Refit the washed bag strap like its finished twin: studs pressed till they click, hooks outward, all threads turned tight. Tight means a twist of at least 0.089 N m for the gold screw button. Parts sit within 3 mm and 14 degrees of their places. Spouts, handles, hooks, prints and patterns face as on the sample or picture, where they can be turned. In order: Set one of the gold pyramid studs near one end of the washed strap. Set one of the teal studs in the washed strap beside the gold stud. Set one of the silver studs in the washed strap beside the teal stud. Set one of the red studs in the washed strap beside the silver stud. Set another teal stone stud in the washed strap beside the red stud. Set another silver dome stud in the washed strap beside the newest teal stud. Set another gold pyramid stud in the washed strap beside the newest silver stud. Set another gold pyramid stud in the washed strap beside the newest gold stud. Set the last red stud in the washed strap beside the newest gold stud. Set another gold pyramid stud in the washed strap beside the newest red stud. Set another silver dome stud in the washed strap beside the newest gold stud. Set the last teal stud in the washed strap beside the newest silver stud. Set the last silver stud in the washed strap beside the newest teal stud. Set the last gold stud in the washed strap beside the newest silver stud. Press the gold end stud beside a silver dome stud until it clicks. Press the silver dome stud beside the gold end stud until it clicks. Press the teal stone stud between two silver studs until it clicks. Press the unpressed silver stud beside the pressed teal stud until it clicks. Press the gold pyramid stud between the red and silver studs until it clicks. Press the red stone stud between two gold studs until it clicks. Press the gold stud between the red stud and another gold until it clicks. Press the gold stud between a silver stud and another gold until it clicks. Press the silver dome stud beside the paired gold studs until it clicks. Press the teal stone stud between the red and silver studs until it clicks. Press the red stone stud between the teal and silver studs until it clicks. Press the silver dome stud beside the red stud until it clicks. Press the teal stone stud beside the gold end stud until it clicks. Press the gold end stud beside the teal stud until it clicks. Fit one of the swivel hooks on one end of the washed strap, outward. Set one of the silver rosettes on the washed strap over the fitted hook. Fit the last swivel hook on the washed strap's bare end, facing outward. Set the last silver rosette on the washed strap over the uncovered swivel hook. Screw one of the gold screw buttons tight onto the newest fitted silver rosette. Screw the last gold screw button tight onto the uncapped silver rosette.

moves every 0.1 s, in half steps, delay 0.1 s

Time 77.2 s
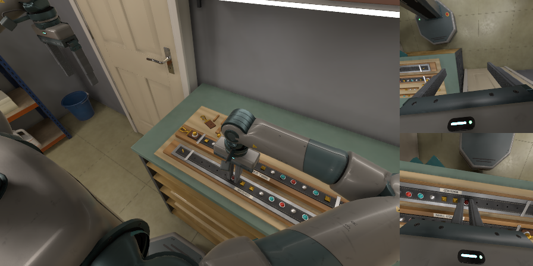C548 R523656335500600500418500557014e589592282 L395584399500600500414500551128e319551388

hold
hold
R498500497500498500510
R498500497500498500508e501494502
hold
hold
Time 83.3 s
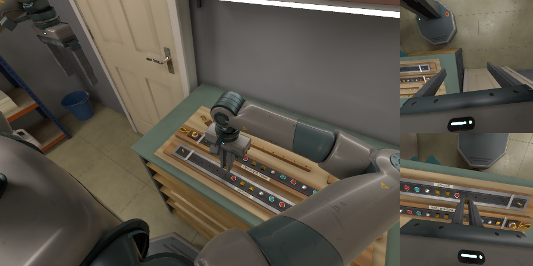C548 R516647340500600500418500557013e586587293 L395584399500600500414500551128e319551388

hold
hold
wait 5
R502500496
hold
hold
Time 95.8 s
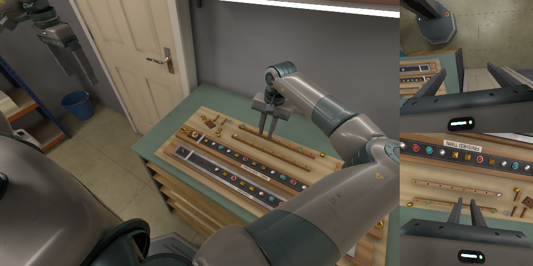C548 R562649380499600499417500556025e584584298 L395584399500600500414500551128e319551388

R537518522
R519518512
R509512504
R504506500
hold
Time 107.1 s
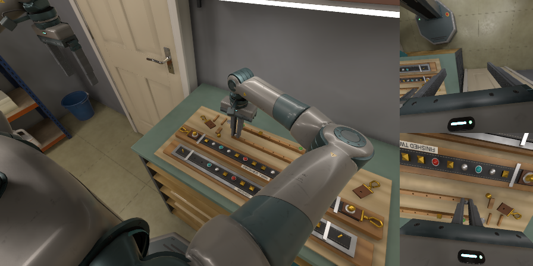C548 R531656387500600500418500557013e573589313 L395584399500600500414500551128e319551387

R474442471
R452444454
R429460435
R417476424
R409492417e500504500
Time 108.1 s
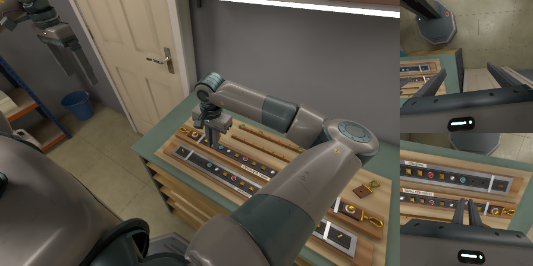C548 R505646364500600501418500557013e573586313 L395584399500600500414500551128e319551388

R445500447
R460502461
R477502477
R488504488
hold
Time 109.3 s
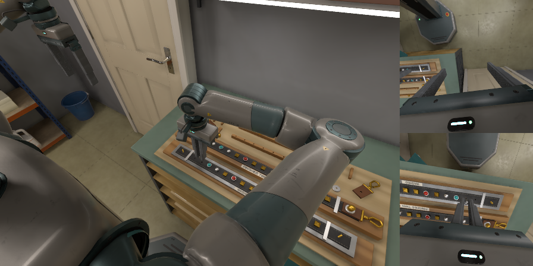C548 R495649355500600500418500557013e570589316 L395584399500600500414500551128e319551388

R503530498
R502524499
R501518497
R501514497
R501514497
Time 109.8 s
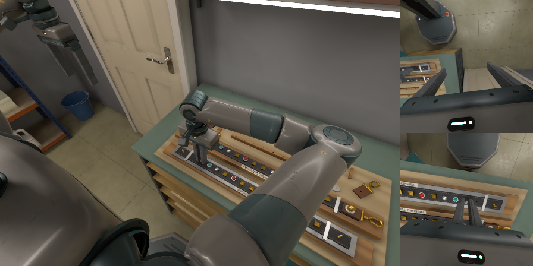C548 R495654355500600500418500557013e570592315 L395584399500600500414500551128e319551388

R501512497
R501510497
R501506497
hold
hold
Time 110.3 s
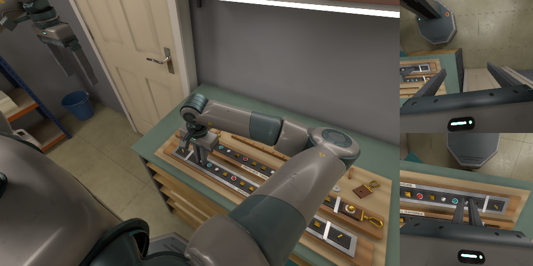C548 R495656355500600500418500557013e570594315 L395584399500600500414500551128e319551388

R501500497500500500510
R501500497500500500508
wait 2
R499496498
R499484498
R504470500500500500504
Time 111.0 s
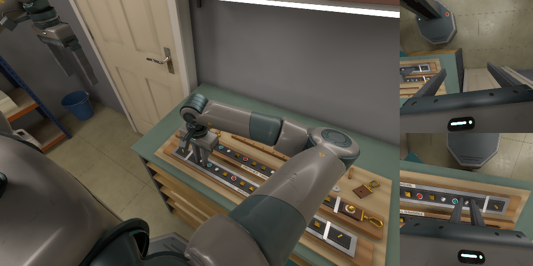C548 R495656355500600500418500557021e570594315 L395584399500600500414500551128e319551388

R524458509
R548456522
R579466539
R601478552
R617490560
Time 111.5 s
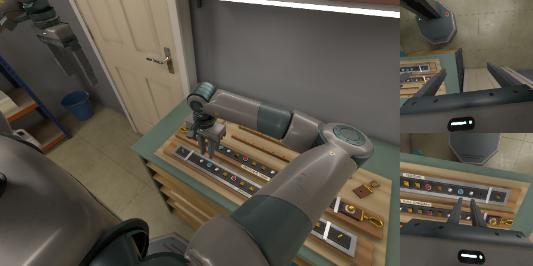C548 R503649359500600500418500557025e573589313 L395584399500600500414500551128e319551388

R624496563
R626498562
R626498562
R624498563
R625498565
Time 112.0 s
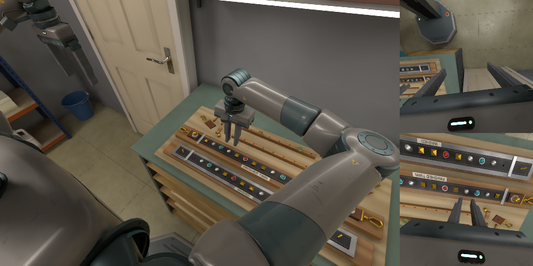C548 R528649373499600499418500557025e579586305 L395584399500600500414500551128e319551388

R624498563
R617500560
R605504551
R587508544
R563514532
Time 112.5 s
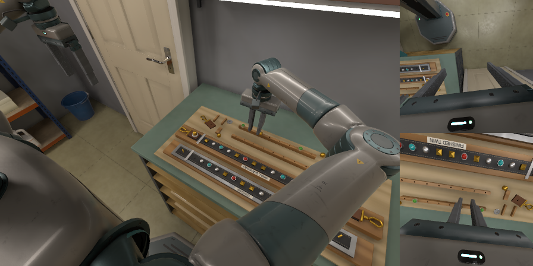C548 R553649386499600499418500557025e579584305 L395584399500600500414500551128e319551387

R540518520
R521516508
R510512501
R504506500
hold
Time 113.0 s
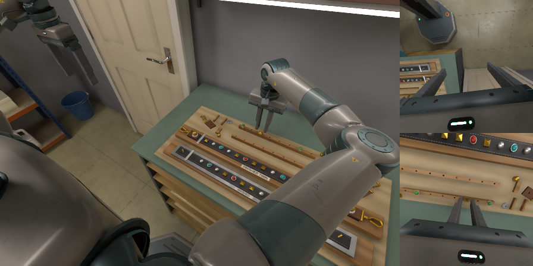C548 R558652389499600500418500557025e579584306 L395584399500600500414500551128e319551387

hold
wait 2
R501512497
R501524497
R501530497
R499526498
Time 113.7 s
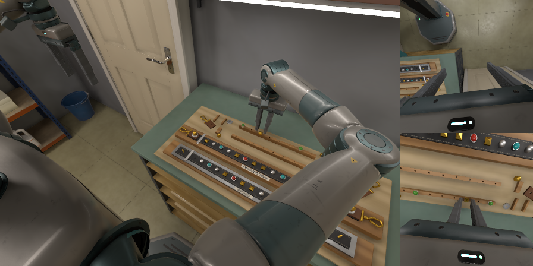C548 R558655389500600500418500557025e578586306 L395584399500600500414500551128e319551387

R499516498502502499500
R499510498
hold
R501502497
hold
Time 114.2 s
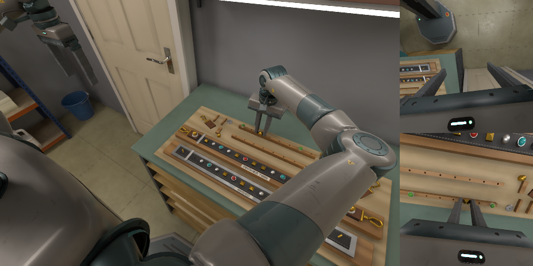C548 R558658389500600500418500557025e578588306 L395584399500600500414500551128e319551387

R501500497500500500475
hold
R501498497
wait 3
R501490497
R500480496
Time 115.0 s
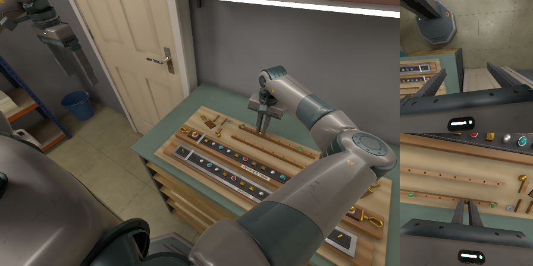C548 R558658389500600500418500557013e578588306 L395584399500600500414500551128e319551387

R497462495
R489448493
R464440482
R436444471
R404462457
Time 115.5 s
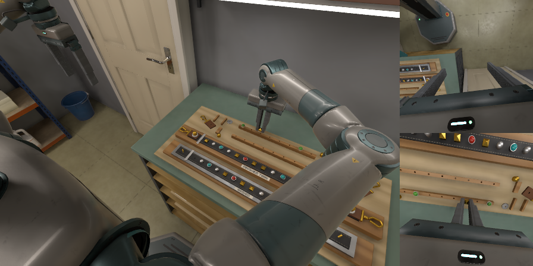C548 R556651389500600500418500557013e579584306 L395584399500600500414500551128e319551387

R386478449
R374490445
R370496442
R370498442
R369500441
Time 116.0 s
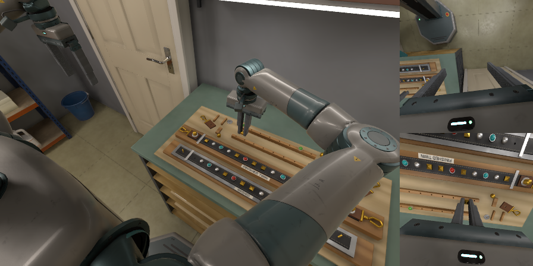C548 R532646378501600501418500557013e578584307 L395584399500600500414500551128e319551387

R367500442
R369500441
R371498444e460506550
R378498447
R391498451
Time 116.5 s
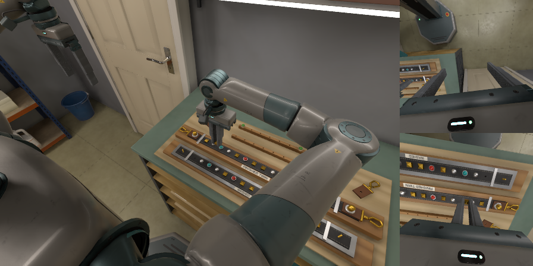C548 R505646367501600501418500557013e571586316 L395584399500600500414500551128e319551388

R407500458
R429502468
R451502476
R472502484
R485504490
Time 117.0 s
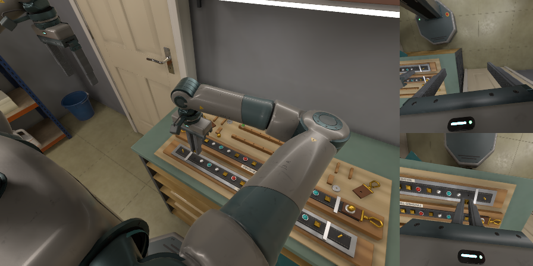C548 R490647360501600500418500557013e565587322 L395584399500600500414500551128e319551388

hold
hold
hold
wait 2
R501512497
R502524499
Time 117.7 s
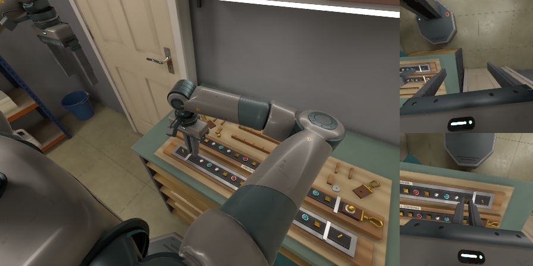C548 R488647359500600500418500557013e564588323 L395584399500600500414500551128e319551388

R503532498
R502528499
R501522497501498502500
R501516497
R501514497
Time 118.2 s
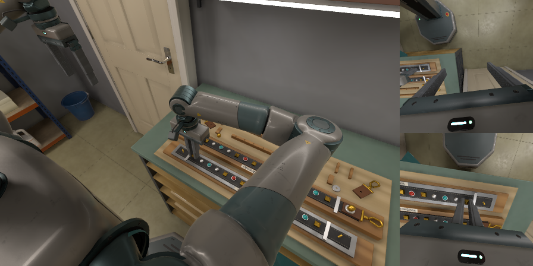C548 R488653360500600500418500557013e564591322 L395584399500600500414500551128e319551388

R501514497
R501514497
R501512497
hold
hold
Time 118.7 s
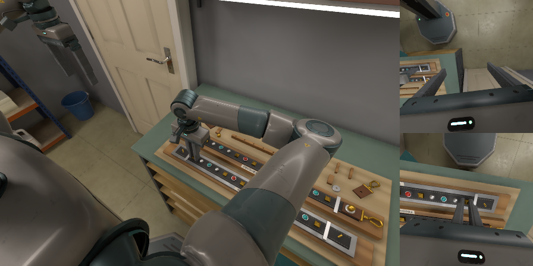C548 R488656360500600500418500557013e564593321 L395584399500600500414500551128e319551388

hold
hold
R501500497500500500510
R501500497500500500508
hold
hold
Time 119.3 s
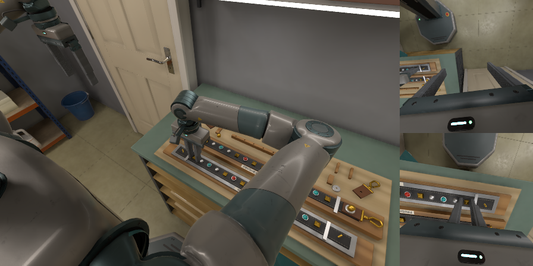C548 R488656360500600500418500557021e564593321 L395584399500600500414500551128e319551388

hold
R499490498
R499484498
R501480497
R500482496
R500486496
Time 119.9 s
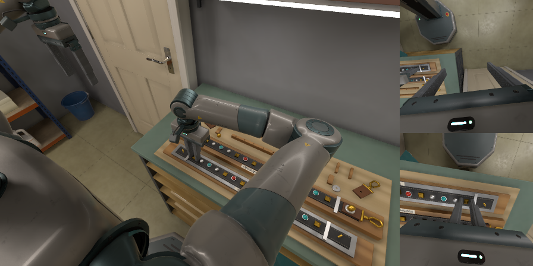C548 R488654360500600500418500557021e564592322 L395584399500600500414500551128e319551388

R501488497
R501492497
hold
hold
R501498497500500500479
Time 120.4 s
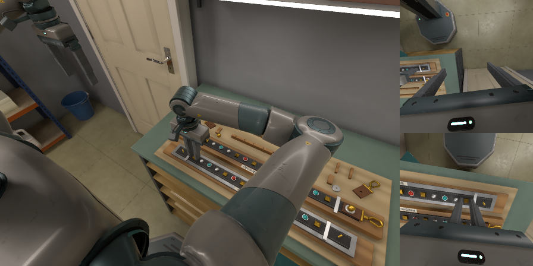C548 R488653360500600500418500557021e564591322 L395584399500600500414500551128e319551388

hold
hold
hold
R501500497
R501504497
R501506497
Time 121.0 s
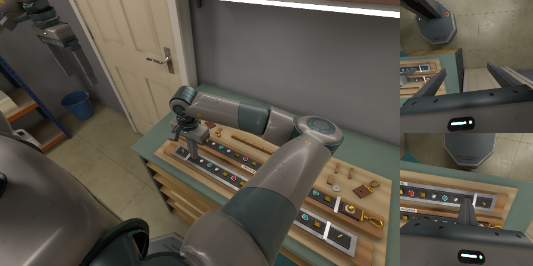C548 R488653360500600500418500557000e564591322 L395584399500600500414500551128e319551388

hold
hold
R501510497
R501516497
R501524497
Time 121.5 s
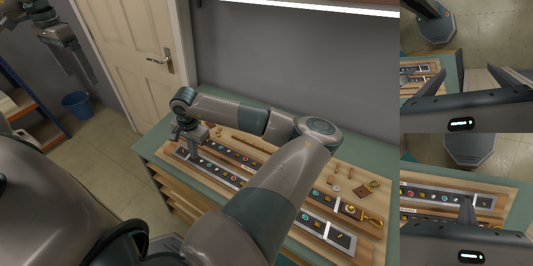C548 R488653360500600500418500557000e564591322 L395584399500600500414500551128e319551388

R501532497
R502540496
R501544497
hold
hold
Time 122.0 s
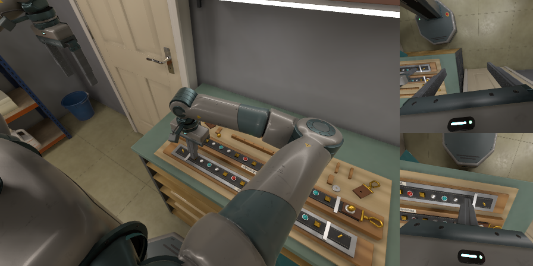C548 R488653360500600501418499557000e564592322 L395584398500600500414500551128e319551388

hold
R501520497
R504500495
R515492486
R529488478
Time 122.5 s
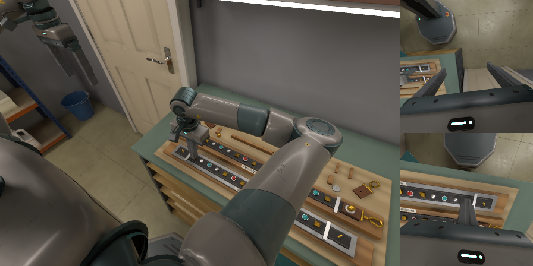C548 R488653360500600500417500556000e564592322 L395585399500600500414500551128e319551388

R542490468
R541494467
R529506474
R515516486
R506524494
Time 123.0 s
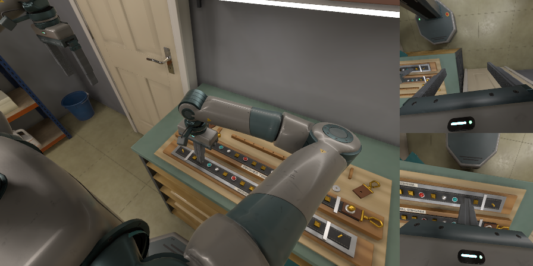C548 R495653355500600500418499557000e570591316 L395584399500600500414500551128e319551388

R502530496
R502538496
R502544496
R503544498
hold
